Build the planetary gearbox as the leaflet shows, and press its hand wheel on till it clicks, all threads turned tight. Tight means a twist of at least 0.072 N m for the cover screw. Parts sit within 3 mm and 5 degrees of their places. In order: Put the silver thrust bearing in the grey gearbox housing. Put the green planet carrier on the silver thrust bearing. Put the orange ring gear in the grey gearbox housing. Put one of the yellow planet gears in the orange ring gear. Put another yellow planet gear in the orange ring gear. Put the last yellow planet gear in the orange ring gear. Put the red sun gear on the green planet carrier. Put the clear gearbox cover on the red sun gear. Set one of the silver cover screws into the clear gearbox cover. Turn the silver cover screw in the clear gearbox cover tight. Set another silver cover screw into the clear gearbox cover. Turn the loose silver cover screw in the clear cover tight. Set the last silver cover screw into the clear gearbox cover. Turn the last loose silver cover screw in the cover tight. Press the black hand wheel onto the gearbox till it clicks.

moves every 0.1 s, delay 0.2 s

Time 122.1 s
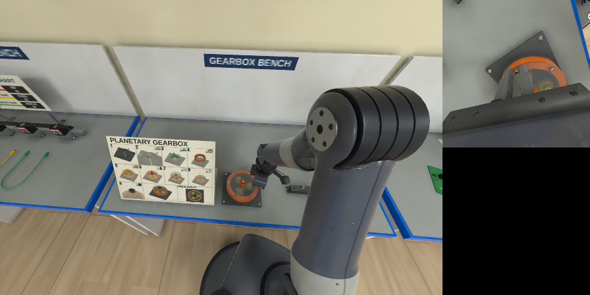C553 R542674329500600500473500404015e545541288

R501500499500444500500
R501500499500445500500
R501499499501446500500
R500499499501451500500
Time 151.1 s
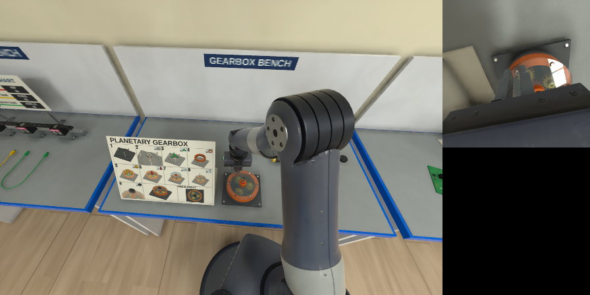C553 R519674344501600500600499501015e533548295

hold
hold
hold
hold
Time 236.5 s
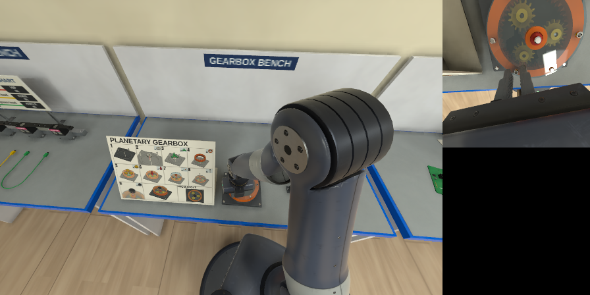C553 R517674317500600499599500515016e531540283

hold
hold
hold
R501500499500506500500
R501500499500513500500
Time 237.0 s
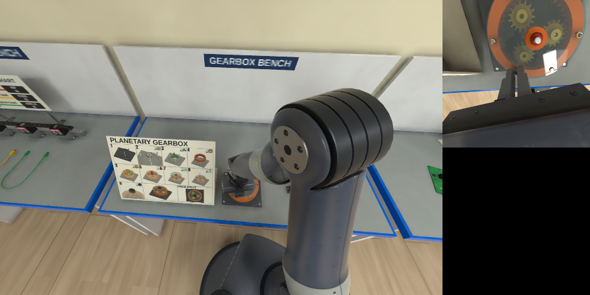C553 R517674317500600499599500514008e531540283

R501500499500520500500
R501499499500495500500
hold
hold
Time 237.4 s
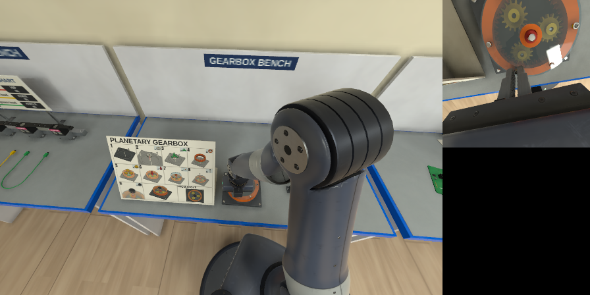C553 R517674317500600499600500497008e531540283

hold
hold
R501499500500515500500
R501499500500529500500
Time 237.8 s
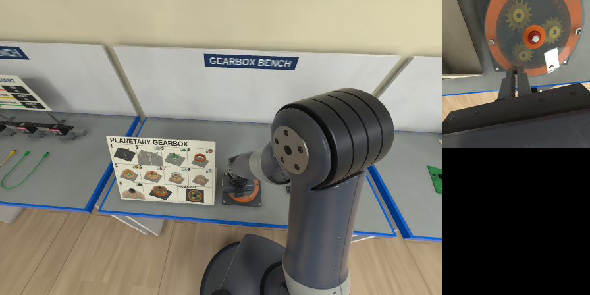C553 R517674317500600499600500509008e531540283

R501499500500534500500
R501499499500533500500
R501500499500526500500
R501500499500517500500
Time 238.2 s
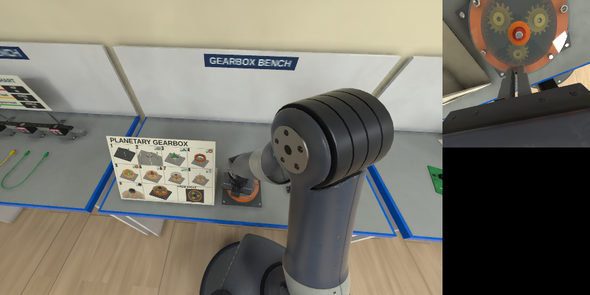C553 R517674317500600499595499469008e531540283

R501500500500509500500
hold
hold
R501500500501500500510
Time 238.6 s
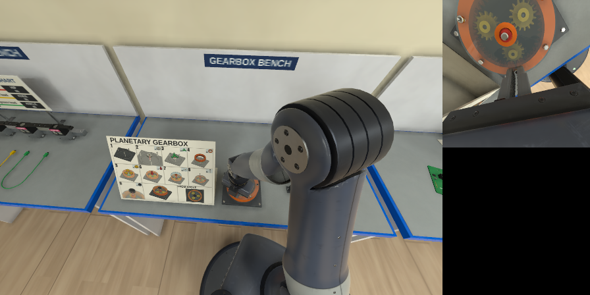C553 R517674317500600499586499449008e531540283

R501500500501500500508
hold
R500499499
hold
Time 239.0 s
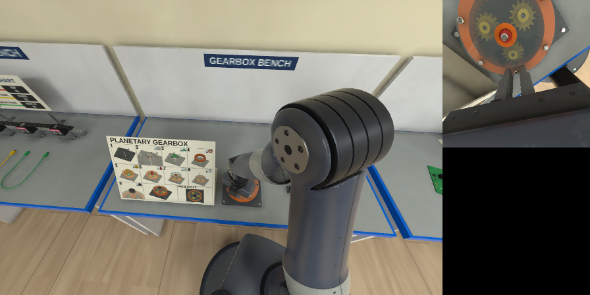C553 R517674318500600500586500449016e531540283

hold
hold
R504491500500501500540
R510482503501502499540
R523478508503506498537
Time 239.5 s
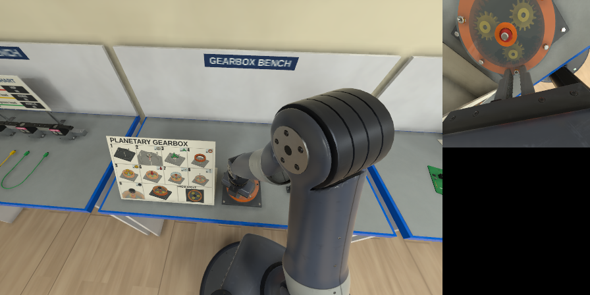C553 R517674317500600500586500449017e531540282

R537479514505510498500
R546486518506512497500
R550493520507513496500
R553499521507514495500
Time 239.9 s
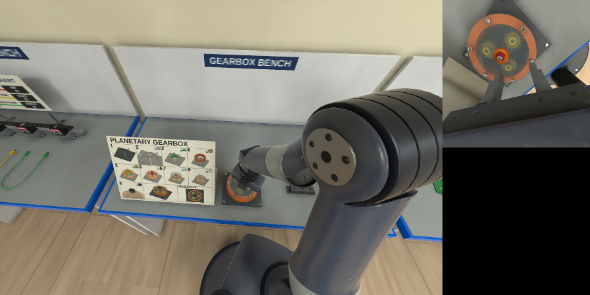C553 R529665322503600505580501440053e538535276

R553502520507513494500
R553504520506512494500
R553504520506512494500
R553505520506511493500
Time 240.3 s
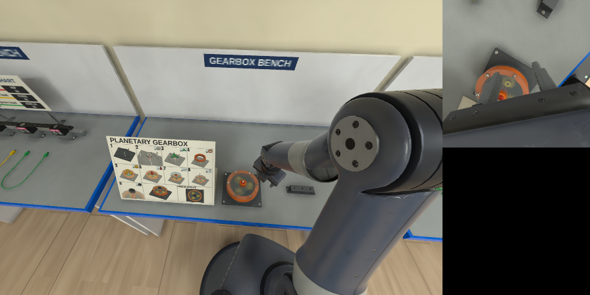C553 R551665331512598513566502425059e546535277

R553505520506510493500
R553505519505509493500
R552505519505508493500
R553506520505508492500
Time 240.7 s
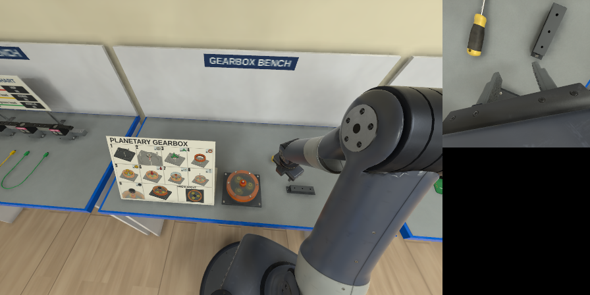C553 R573667339523596518554503416059e554538284

R553505520504507492500
R553505520504506492500
R553505519504506492500
R552506519504505492500
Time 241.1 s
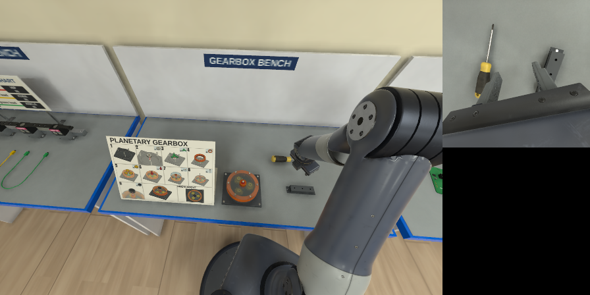C553 R596670348535592520544503410059e562544290

R552506519503504492500
R552507519503503492500
R552507519503503491500
R552507519503503491500
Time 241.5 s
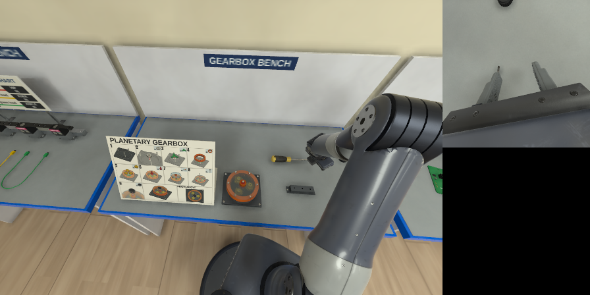C553 R619672356546586521538502408059e572551297

R550507519502503492500
R549507518502502492500
R544507516502501493500
R533505512502501494500
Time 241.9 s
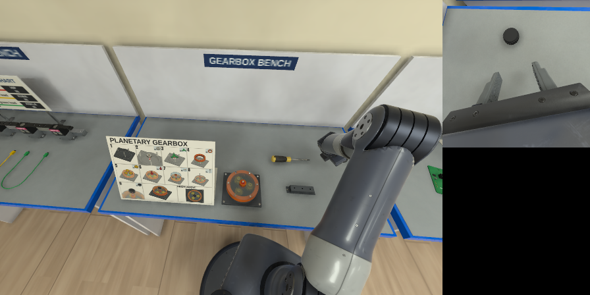C553 R641676364557579521534501406059e582562303

R523503509501500496500
R511501504
R503500501500500499500
hold
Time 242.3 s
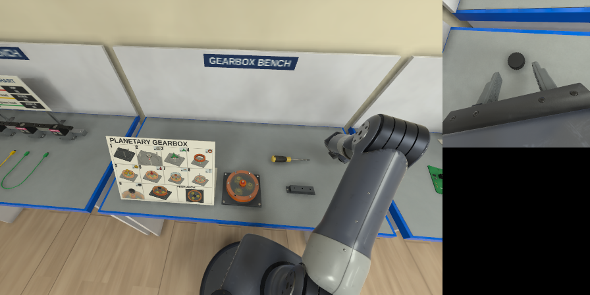C553 R651676370562575523534500406059e586568307

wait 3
R499499499
hold
R499499499
hold
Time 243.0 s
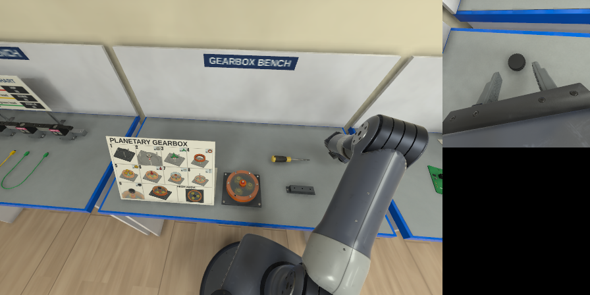C553 R654678369563575522533500406059e589571306

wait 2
R507506502
R514513505
R518517506
R518517505
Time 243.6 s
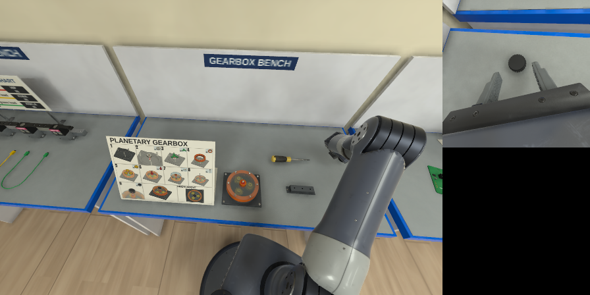C553 R656680370563575522533500406059e589573307

R515514504501500499500
R510510503
R504505501
hold
